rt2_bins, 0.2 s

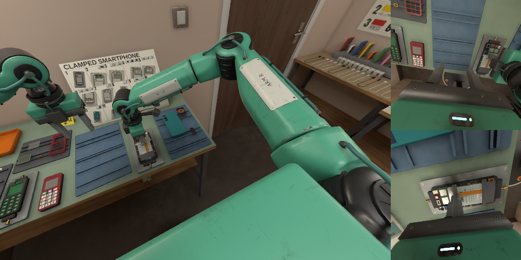R 584 4 37, 0 0 -100, -100 1 0, 0. L 575 170 192, 0 0 -100, 0 -100 0, 58. Base. Camera 127 -33 551, 59 -29 -75, -44 -90 0

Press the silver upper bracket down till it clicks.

0 128 128 128 128 128 128 255 128 128 128 128 128 128 120 128 128 128
